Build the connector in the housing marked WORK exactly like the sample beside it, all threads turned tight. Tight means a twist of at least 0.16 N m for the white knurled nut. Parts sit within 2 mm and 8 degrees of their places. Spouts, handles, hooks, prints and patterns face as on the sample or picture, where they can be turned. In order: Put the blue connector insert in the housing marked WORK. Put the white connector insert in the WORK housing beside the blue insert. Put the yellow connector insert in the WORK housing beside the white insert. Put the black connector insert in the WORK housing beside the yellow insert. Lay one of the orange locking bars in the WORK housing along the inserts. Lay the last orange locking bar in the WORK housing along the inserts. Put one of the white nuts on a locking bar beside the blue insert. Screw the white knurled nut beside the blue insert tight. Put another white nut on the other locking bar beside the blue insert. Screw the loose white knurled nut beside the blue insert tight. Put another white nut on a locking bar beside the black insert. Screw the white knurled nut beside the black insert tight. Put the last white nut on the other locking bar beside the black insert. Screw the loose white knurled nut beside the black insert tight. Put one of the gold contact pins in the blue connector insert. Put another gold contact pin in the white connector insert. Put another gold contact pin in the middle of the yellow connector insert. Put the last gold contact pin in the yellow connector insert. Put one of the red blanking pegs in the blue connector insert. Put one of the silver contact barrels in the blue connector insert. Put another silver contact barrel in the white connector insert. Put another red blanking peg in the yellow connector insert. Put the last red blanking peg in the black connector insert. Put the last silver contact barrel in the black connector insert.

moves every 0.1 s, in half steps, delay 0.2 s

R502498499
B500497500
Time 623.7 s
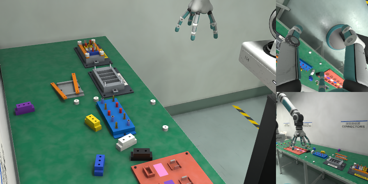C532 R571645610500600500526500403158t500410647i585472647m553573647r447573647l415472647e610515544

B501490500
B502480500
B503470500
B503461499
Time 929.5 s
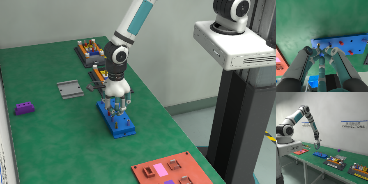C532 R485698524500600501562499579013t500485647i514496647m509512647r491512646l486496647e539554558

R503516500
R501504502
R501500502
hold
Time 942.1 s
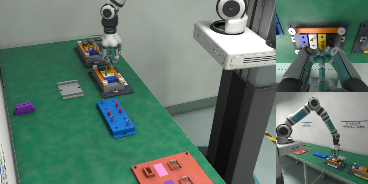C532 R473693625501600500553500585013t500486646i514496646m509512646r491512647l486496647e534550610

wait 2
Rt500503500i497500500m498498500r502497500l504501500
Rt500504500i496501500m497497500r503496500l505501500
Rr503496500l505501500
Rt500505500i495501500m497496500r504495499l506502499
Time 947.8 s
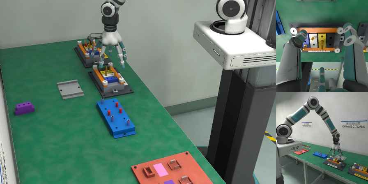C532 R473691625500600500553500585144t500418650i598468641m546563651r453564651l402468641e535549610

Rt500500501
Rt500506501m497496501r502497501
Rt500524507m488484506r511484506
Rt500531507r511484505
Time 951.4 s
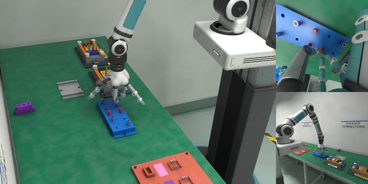C532 R484705559500600500514500599019t500482647i613464629m510514647r489514647l387464629e532554574

hold
R502500503
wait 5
R500498503
hold
hold
hold
R500502503
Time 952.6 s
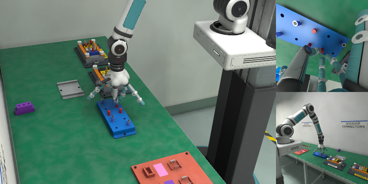C532 R484705559500600500514500599019t500482647i613464629m510514647r489514647l387464629e532554574

R500508503500498500500
R500514503
R502518503
R502514503
R501508502
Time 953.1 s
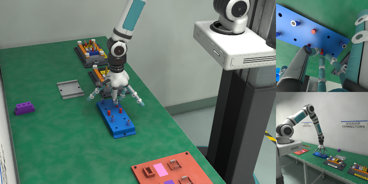C532 R484707559500600500513500599019t500482647i613464629m510514647r489514647l387464629e531555574

hold
hold
hold
hold
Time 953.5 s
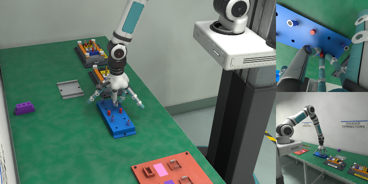C532 R484710559500600500513500599019t500482647i613464629m510514647r489514647l387464629e530557573

hold
Rt500504500m498497500r502497500
Rt500505500m497496500r503496500
Rt500505500m497496500r503496500
Rt500505500m497495500r503496500
Rt500505500m497495500r503496500
Rt500500499m497495499r501499499
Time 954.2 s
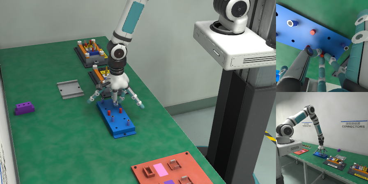C532 R484710559500600500513500599011t500487647i613464629m508511647r492511647l387464629e530557573

Rt500507496i499500501m496495496r505494496l501500501
Rt500520486i495501504m490486488r511485488l505501505
Rt500525483i494502505m488484486r513483486l506501505
Rt500523484i494502505l506502505
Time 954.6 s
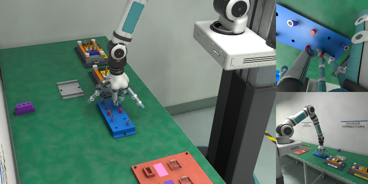C532 R484710559500600500513500599007t500488647i613464629m507509647r493509647l387464629e530557573

R501496502i494502505l506502505
R501492502i494502505l506502505
R502480503i494502504m488485487l506502505
R502462503i494502504r512483486l506502504
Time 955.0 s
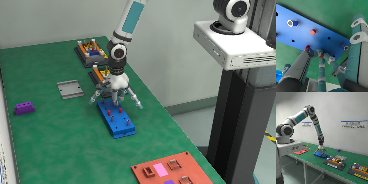C532 R484710559500600500513500599005t500490646i605466635m506508646r493509647l394466635e530557573

R500448510500496500500i493502504
R497442522500492500500i493502504l503501502
R493448543500484500500i493502504l505501503
R490462569500472500500
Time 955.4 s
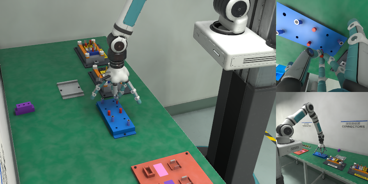C532 R484701561500600500511500599005t500490646i598468640m506508646r493509646l401468640e533552575

R485478589500462500500t500523483i495502503m487484486r513482485l503501502
R482490605500456500500t500526481i496501502m486482484r515480483l502501501
R481498610500452500500t500528478m484480482r516478481
R483500609500452500500t500529476m483479480r517477479
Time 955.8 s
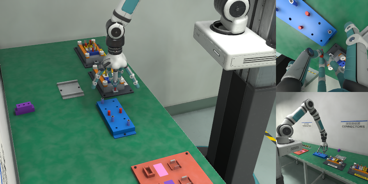C532 R481694577500600500487500599005t500490646i592470644m506508646r493509646l405469643e537546583

R485498599501458502500t500529477l502501501
R488498583503464500500
R490498563502472499500
R493498543500480500500
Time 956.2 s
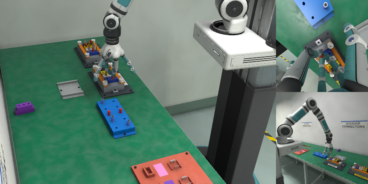C532 R476694599500600499456500590005t500490646i590471645m506508646r493509646l407470644e535547596

R498504527501488502500
R500510513
R501510504
R500506500
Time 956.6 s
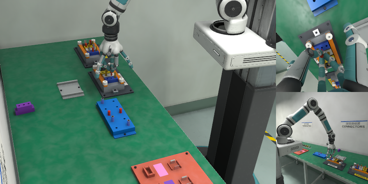C532 R475695608500600500444500583005t500490646i590471645m506508646r493509646l408470644e534549601

R500504500500500500500
hold
hold
hold
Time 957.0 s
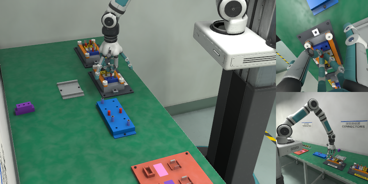C532 R475696608500600500444500583005t500490646i590471645m506508646r493509646l408470644e533550601

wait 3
R503498500
hold
hold
R503500500
R504502499t500528478m482480480r517476478l501500500
R503504500
R502506499l502500500
R502508499r518477478l502501501
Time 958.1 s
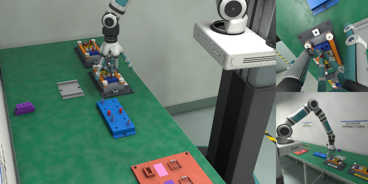C532 R475697608500600500444500583005t500490646i590471645m506508646r493509646l408470644e533550601

R501508502
R501506502
hold
hold
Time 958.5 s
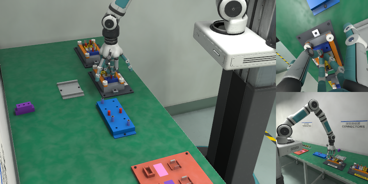C532 R475699608500600500444500583005t500490646i590471645m506508646r493509646l410471645e532551601

hold
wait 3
R503506500
R504512499
R504514499
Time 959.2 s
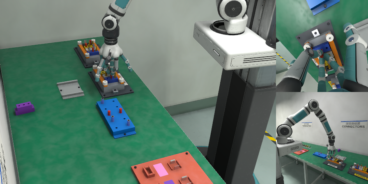C532 R475699608500600500444500583005t500490646i590471645m506508646r493509646l411471645e531552601

R503514500
R503512500
hold
hold
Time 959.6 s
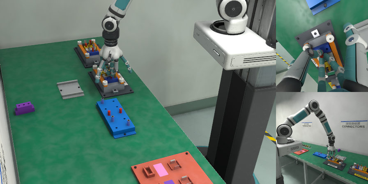C532 R475701607500600500444500583005t500490646i590471645m506508646r493509646l411471645e530553601

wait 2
R504510499
R504516499
R504518499
R504516499
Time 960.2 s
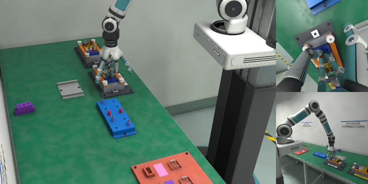C532 R475702607500600500444500583005t500490646i590471645m506508646r493509646l411471645e530553601

R506514501
hold
Rt500529477m485478480r517477480
hold
hold
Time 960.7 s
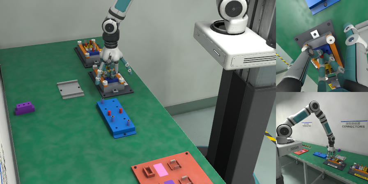C532 R475703607499600500444499583004t500490646i590471645m506507645r493509646l411471645e529554601

R503506500t500516490m491489491r509488491
R503502500t500501500m499500500r501500500
R503502500t500499500m500501500r500501500
hold
Rt500500499m500500499r500500499
R503500500t500499499m500500499r500500499
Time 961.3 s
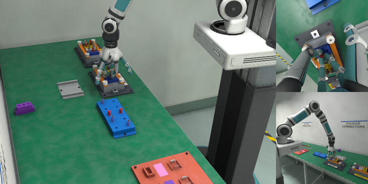C532 R475703607500600500444500583008t500488646i590471645m507509646r492510647l411471645e529554601

R503494500t500498499m501502499r499501499
R503486500
R502472499r499501500
R501462494
